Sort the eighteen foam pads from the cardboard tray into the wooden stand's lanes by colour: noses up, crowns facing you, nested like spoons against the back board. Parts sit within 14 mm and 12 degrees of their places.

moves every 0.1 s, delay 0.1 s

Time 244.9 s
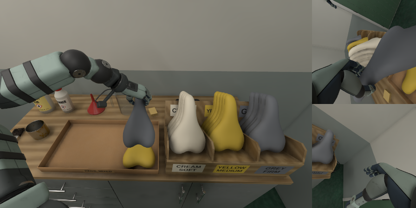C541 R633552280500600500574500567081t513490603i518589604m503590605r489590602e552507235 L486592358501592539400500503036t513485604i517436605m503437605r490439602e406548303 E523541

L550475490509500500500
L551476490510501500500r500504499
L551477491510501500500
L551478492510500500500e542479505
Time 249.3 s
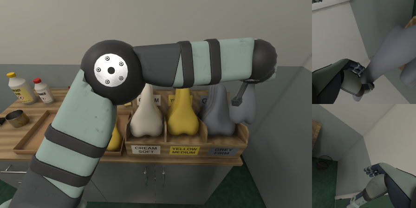C541 R633552280500600500574500567081t513490603i518589604m503590605r489590602e551507235 L576560355502550587400498504026t513479604i518441605m503442605r490443602e484526296 E523541

L498508500
L499519502
R500500499 L498532506501500500500
L497541509
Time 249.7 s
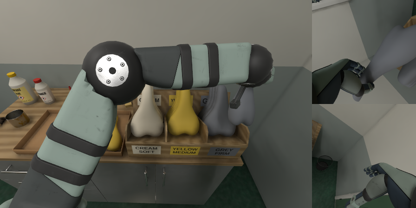C541 R633552280500600500574500567081t513490603i518589604m503590605r489590602e551507235 L576565356502550587400498504025t513479604i518441605m503442605r490443602e485528299 E523541

L496547510501499501500
L496548510e506522516
L497547510501500500500e506524517
L497544511501500500500e506524515
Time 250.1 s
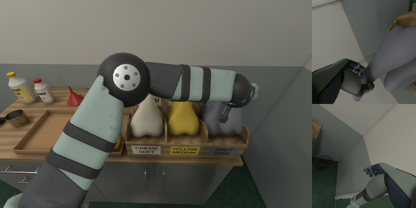C541 R633552280500600500574500567081t513490603i518589604m503590605r489590602e551507235 L576583360501549587400497503025t513479604i518441605m503442605r490443602e487534303 E523541

L497533513
L498521513
L498512512
L498508509t500487497i499508498m500503500r500502500
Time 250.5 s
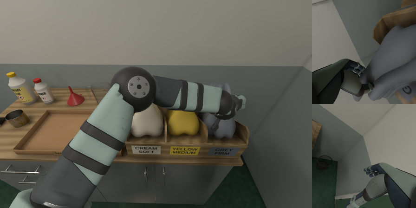C541 R633552279500600500574500567081t513490603i518589604m503590605r489590602e551507235 L575598366501548588400497503025t513479604i518441605m503442605r490443602e488542308 E523541

L498504504t500496499i500503499m500501500r500501500
Lt500501500i500499500m500499500r500499500
hold
Li500499500m500499500r500498500
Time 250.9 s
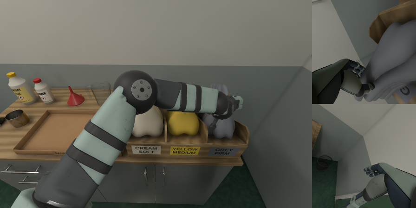C541 R633552279500600500574500567081t513490603i518589604m503590605r489590602e551507235 L575600368501548588400497503028t513481604i518440605m503441605r490443602e489544309 E523541

Lt500500499i500499500m500499500r500498500
Lt500502500i500497500m500497500r500496500
R498499499 Lt500507500i500493500m500492500r500492500
Lt499512500i500490500m500489500r500489500
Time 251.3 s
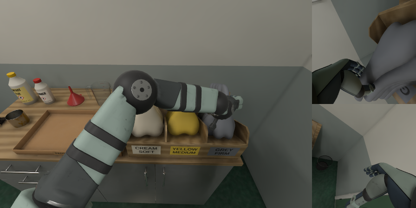C541 R633552279500600500574500567081t513490603i518589604m503590605r489590602e551507235 L575600368501548588400497503033t513483604i518437605m503439605r490440602e489544309 E523541

Lt499512500i500489500m500488500r500487500
Lt500511500i500490500m500489500r500488500
hold
hold
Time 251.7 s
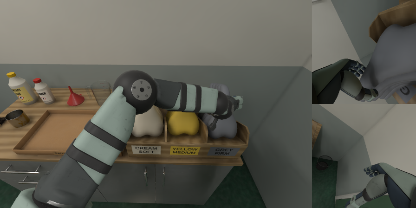C541 R633552279500600500574500567081t513490603i518589604m503590605r489590602e551507235 L575600368501548588400497503061t513497604i518423605m503423605r490424602e489544309 E523541

hold
Lr500499500
hold
hold
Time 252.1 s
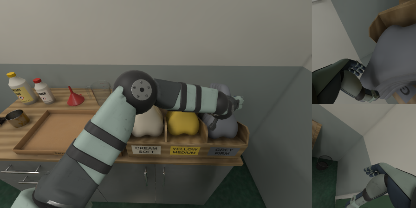C541 R633552279500600500574500567081t513490603i518589604m503590605r489590602e551507235 L575600368501548588400497503064t513498604i518422605m503422605r490422602e489544309 E523541

hold
hold
hold
L497499499
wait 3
